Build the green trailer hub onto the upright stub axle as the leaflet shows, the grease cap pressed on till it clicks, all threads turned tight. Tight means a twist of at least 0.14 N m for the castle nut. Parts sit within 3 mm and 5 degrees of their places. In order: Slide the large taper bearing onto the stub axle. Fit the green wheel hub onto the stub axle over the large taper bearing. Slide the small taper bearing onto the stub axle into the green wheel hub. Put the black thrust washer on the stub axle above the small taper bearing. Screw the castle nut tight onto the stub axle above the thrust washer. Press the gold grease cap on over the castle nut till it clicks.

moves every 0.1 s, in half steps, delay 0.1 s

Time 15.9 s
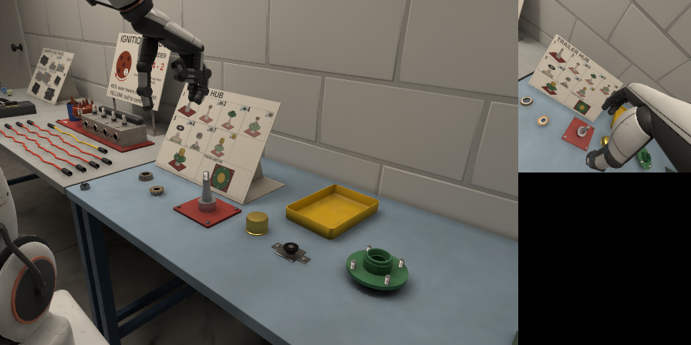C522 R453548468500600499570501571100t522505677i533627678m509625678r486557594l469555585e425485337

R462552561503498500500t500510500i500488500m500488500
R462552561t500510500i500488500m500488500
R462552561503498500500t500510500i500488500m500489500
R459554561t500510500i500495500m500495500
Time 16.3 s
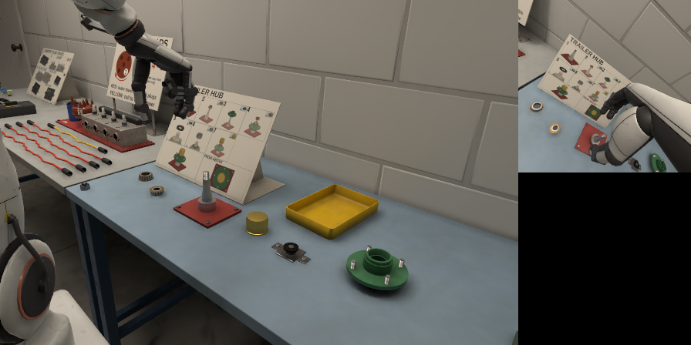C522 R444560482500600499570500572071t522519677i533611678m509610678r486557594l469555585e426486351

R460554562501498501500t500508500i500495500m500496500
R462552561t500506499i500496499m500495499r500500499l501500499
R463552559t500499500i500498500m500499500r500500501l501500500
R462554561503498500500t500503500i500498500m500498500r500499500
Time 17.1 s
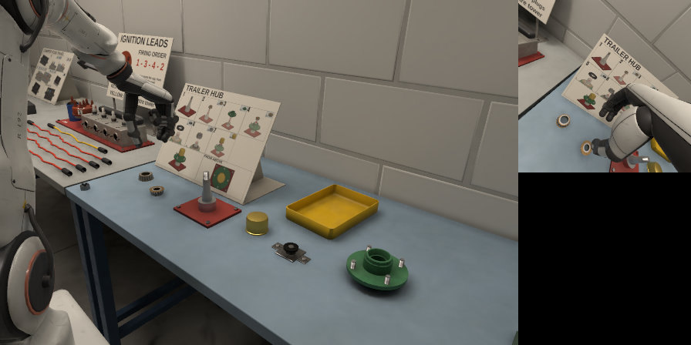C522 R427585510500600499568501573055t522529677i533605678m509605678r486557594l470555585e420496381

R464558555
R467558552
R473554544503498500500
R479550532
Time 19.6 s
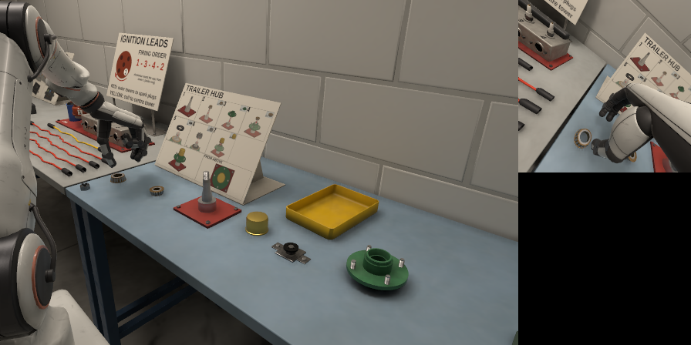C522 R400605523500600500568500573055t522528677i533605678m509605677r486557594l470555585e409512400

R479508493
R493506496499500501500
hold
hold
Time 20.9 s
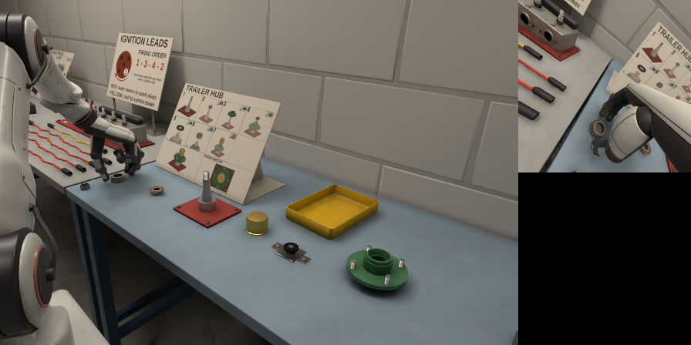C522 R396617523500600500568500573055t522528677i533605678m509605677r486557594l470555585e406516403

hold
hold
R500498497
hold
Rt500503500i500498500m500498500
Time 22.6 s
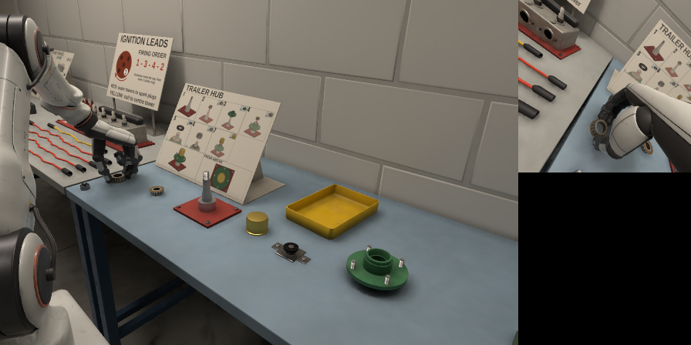C522 R396618523500600500568500573037t521536677i534596678m508592678r486557594l470555585e405516403

Rt501518496i499491498m500496497r500500496l500500496
Rt500512498i499494499m500497498r500500496l501500496
Rt501512497i499494499m500495498r500500496l501501496
Rt501514497i499492499m500494498r500500496l501501496
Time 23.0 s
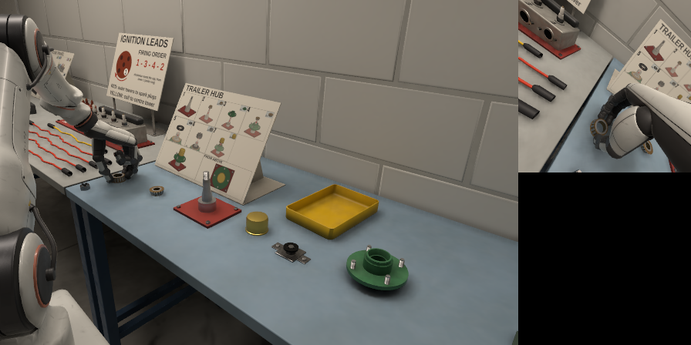C522 R396618522500600500568500573033t521539676i534595678m509593677r486557591l470556582e405516403

Rt501515496i499491498r500500496
Rt501516496m500493498r500501496l500501497
R501496499t502517496i499491498r500501496l500501497
R501484499m500492498r500501496l500501497
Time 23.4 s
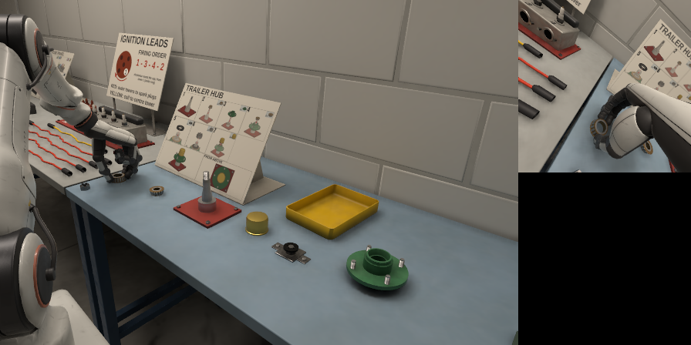C522 R396618522500600500568500573033t521540676i534595678m509592677r486557586l470557577e405516403

R503470497t502518496m499492497r499501496l500501497
R518450485t502519495i498489497m499491496l500501497
R541440470r499502498l500501498
R560438461t503521494i498488496m500490496l500501499
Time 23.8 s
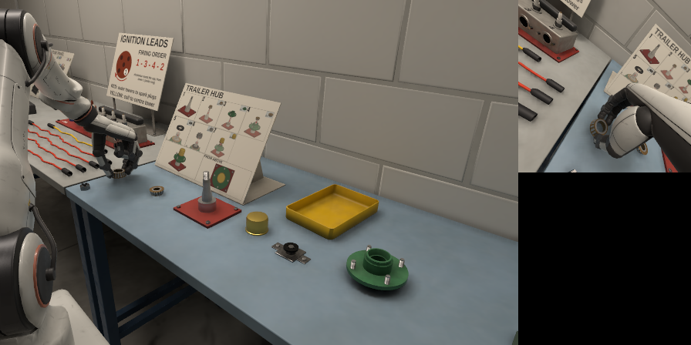C522 R397613521500600500568500573032t521540676i534595678m508592678r486558581l469558574e407513400

R568444452i498488497r500502499
R569450451r500502499
R574452449
R577454449
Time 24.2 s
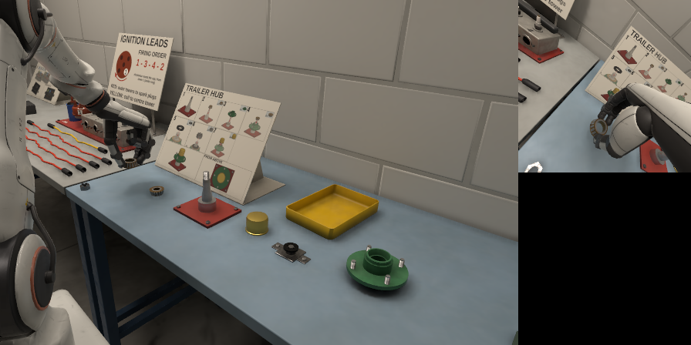C522 R412601512500600500568500573032t521540676i534595678m508592677r486560580l469559572e414502389

R575456448
R575458448
R575458448
R575458448
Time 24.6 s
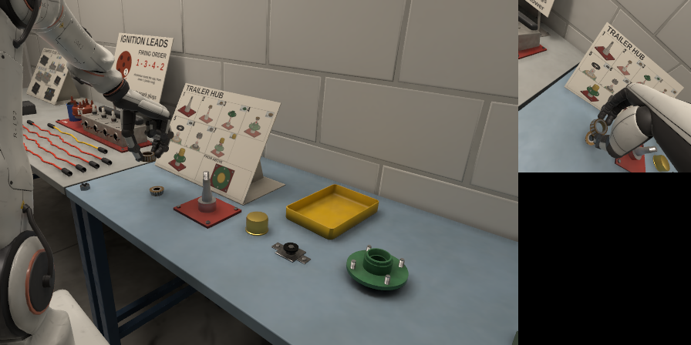C522 R428591501499600500568500573032t521540676i534595678m508592677r486561580l469559572e421494376

R577458447
R577460447
R574462449
R565468455
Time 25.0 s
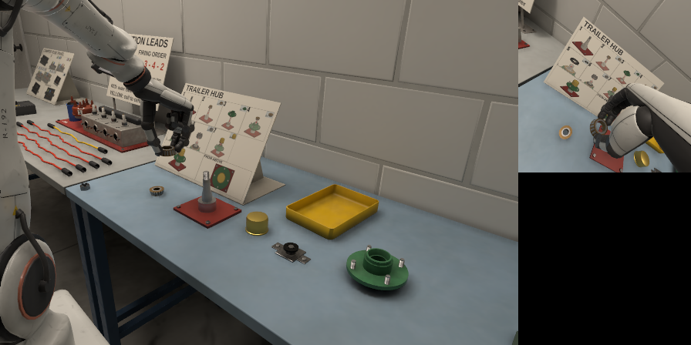C522 R445583490499600500568500573032t521540676i534595678m508592677r486561580l469559572e426489363

R552476465
R534488475
R523496483
R510500490
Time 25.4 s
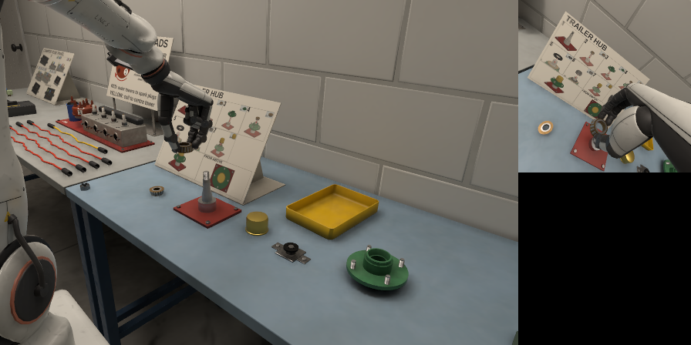C522 R457578482499600500568500573032t521540676i534595678m508592677r486561580l469559572e427487355

hold
hold
hold
R509496494500498500500
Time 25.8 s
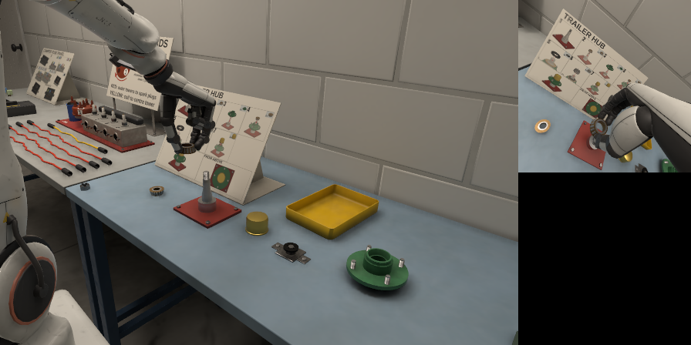C522 R458578481500600500568500573032t521540676i534595678m508592677r486561580l469559572e427487355

R518494490
R534490483500498500500t501521494i498487496
R545488478501496499500
R548492475501496499500
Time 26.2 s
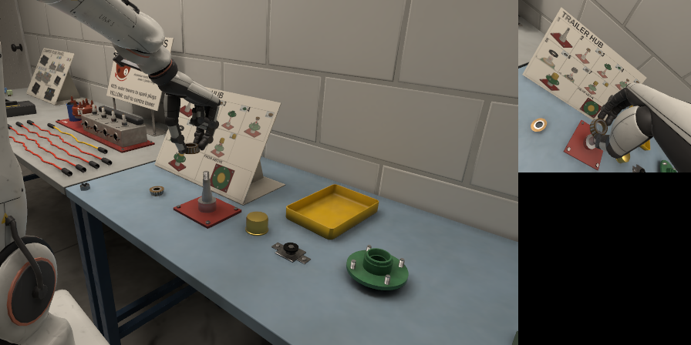C522 R462578479500600499567500574032t521540676i534595678m508592677r486561580l469559572e428487353

R540498478
R526504486500498500500
R513506493
hold
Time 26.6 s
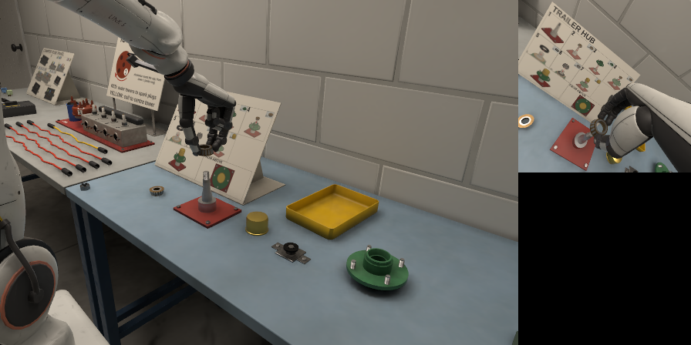C522 R470577476500600500565500576032t520540676i534595678m508592677r486561580l469559572e429486350

hold
R500498497
hold
hold
hold
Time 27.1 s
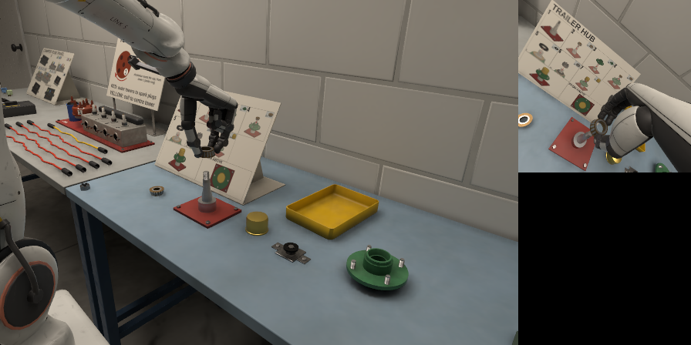C522 R471578475500600500565500576032t520540676i534595678m508592677r486561580l469559572e429486351

R499508496
R499522496
R499536496
R501540496
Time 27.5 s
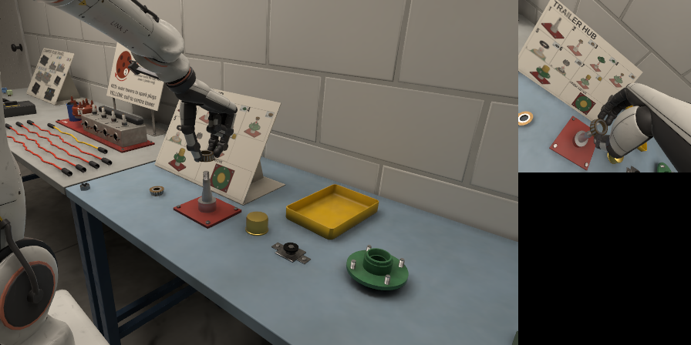C522 R471582475500600500565500576032t520540676i534595678m508592677r486561580l469559572e429486351

R501540496
R500538497
R499540499
R500546497
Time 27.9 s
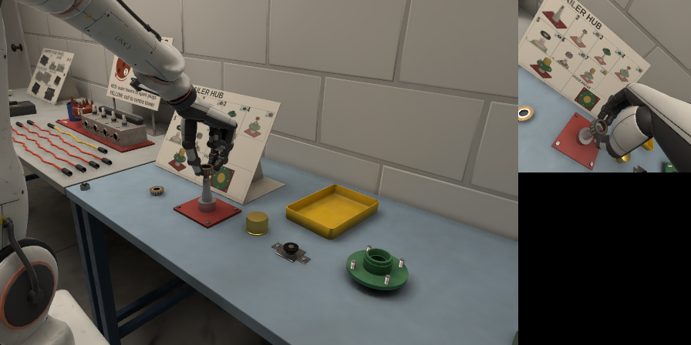C522 R471591475500600500565500576032t520540676i534595678m508592677r486561580l469559572e429487354

R500552497
R500554497
R500548497
R500538497
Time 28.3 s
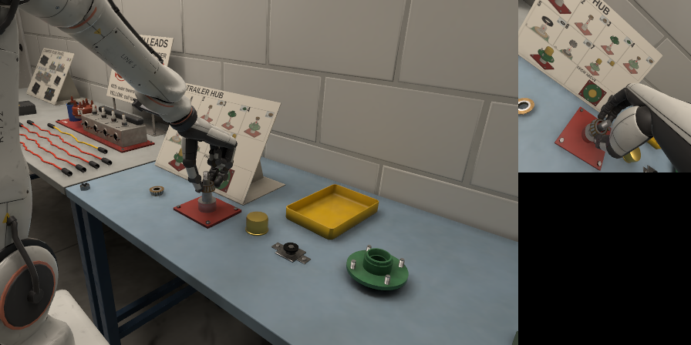C522 R471603475500600500565500576032t520540676i534595678m508592677r486561580l469559572e431488359

R500528497
R500520497t504521495
R500510497
R500506497
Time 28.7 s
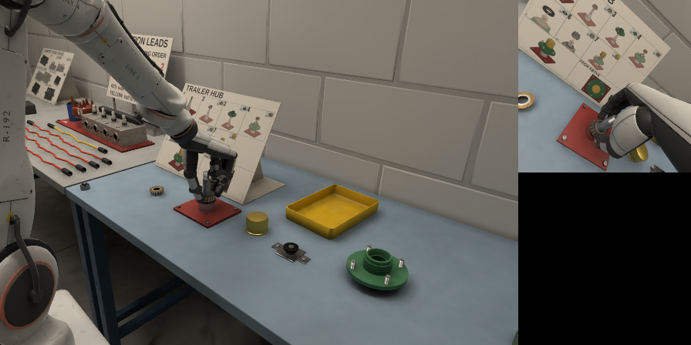C522 R471609475500600500565500576032t520540676i534594678m508592677r486561580l469559572e432489362

hold
hold
Rt503516496i499491498m500493498
R499498499t501506499i500497499m500498499
Rt500499500i500501500m500501500
